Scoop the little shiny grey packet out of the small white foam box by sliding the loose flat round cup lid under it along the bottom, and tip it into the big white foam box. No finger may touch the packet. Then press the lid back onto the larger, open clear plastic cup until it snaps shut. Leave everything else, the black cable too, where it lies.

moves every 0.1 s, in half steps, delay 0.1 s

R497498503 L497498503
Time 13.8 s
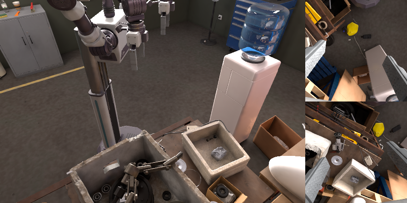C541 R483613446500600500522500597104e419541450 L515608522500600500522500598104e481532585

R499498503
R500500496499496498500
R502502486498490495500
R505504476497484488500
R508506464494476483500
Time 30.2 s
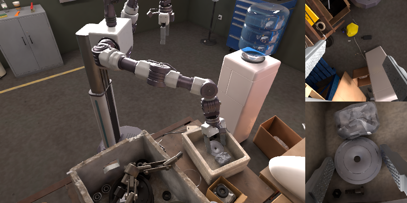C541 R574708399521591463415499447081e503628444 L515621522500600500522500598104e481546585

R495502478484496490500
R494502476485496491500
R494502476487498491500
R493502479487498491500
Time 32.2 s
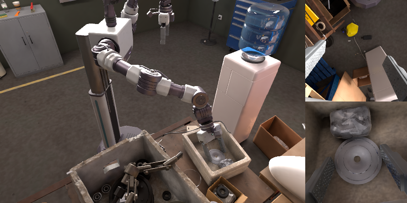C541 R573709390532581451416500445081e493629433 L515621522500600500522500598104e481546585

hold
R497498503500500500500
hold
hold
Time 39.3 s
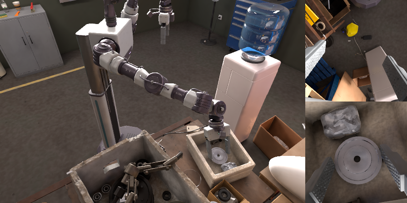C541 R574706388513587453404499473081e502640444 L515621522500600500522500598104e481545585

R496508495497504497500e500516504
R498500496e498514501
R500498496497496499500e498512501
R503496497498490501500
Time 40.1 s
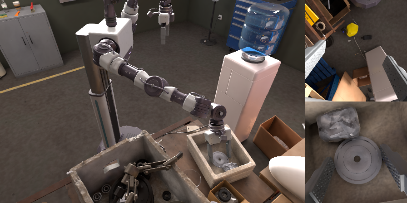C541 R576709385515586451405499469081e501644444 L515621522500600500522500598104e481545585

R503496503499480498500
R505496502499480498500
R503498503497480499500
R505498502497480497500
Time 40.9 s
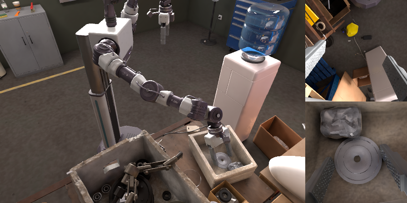C541 R579709385528585455416499446081e496647439 L515621522500600500522500598104e481545585

hold
hold
R487496506497510497500
R478496505496518495500
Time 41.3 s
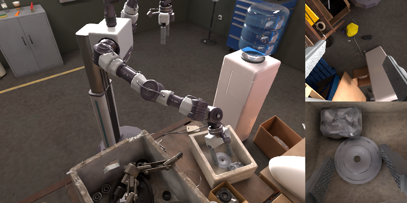C541 R579709385528585455416499446081e496647439 L515621522500600500522500598104e481545585

R470498501494524496500
R467498495494524496500
R476502495492518497500
R484504498492512497500
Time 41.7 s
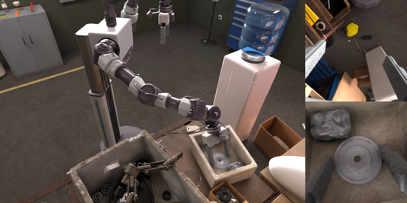C541 R575709384524582449410500457081e493651437 L515621522500600500522500598104e481545585

R492506501
R495504502
R490504507
R482504513
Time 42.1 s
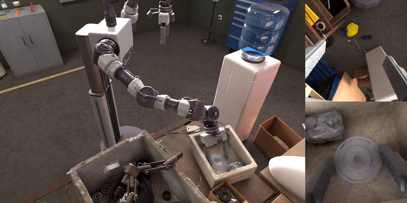C541 R573710383522580445407500462081e492654437 L515621522500600500522500598104e481545585

R472504517
R468504521
R466504522
R472504519
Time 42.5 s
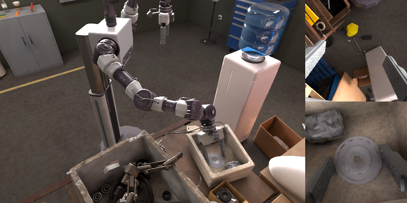C541 R570710386523580444407500462081e488657435 L515621522500600500522500598104e481546585

R478502514
hold
R494496505506500504500
R496492502511500506500
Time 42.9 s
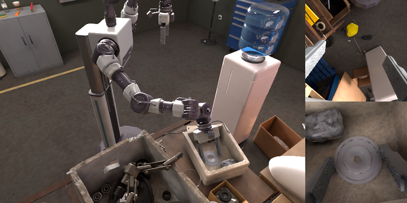C541 R566710388523580444407500462081e485660433 L515621522500600500522500598104e481546585

R497490503
R497492503505500502500
hold
hold
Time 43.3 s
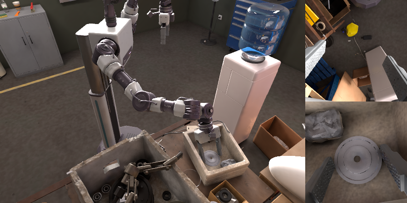C541 R566709388520583449407499462081e487657434 L515621522500600500522500598104e481546585

hold
hold
hold
R500498504
hold
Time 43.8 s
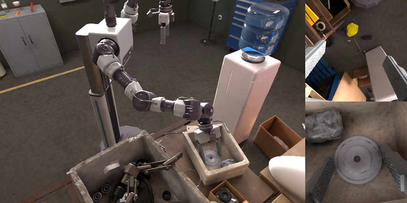C541 R566709388520584449407499462081e488657434 L515621522500600500522500598104e481545585

hold
hold
R495496498501510506500
R495494494502520514500
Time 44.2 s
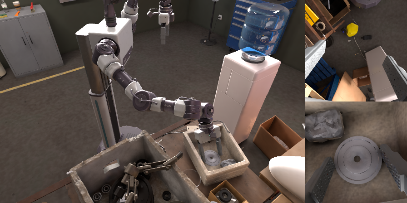C541 R566709388520584449407499463081e488657434 L515621522500600500522500598104e481545585

R497492493506524517500
R498492496505522515500
R499494498502512510500
R499494498502500504500
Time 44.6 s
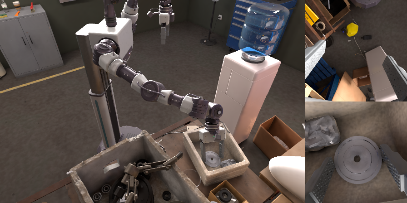C541 R567709386504587450403491476081e497648440 L515621522500600500522500598104e481545585

R501496497502482499500
R502496499505468496500
R501498502505460496500
R502498504506458495500
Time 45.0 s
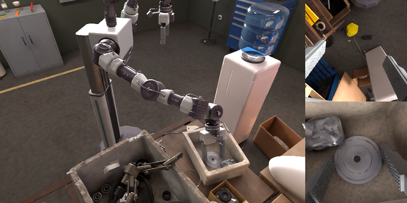C541 R568709385510587453407491464081e497646440 L515621522500600500522500598104e481545585

R502498504506458495500
R503496503506460495500
R503496501505460498500
R503496501505464498500
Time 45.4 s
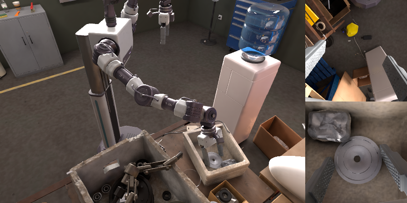C541 R569709385525589461420496440081e491649434 L515621522500600500522500598104e481545585

R501496502504476498500
R499496503
hold
hold
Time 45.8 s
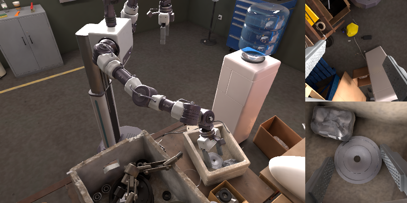C541 R569709384530589467430497429081e489648432 L515621522500600500522500598104e481545585

hold
R497498503497514499500
R496498502496530500500
R497498503495540502500
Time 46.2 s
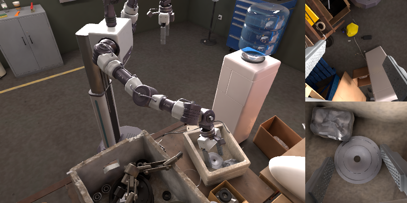C541 R570709384529589464426497433081e489648432 L515621522500600500522500598104e481545585

R499498503495542504500
R499498503494542505500
R498496501495538502500
R496496502496514502500
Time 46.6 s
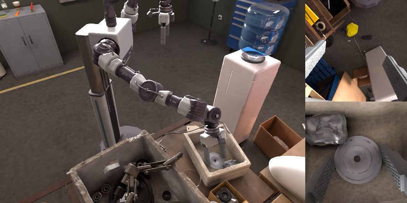C541 R570709384514588455409493458081e497645440 L515621522500600500522500598104e481545585

R496496502500488500500
R498496501503468497500
R498496501505462496500
R502498504505458496500
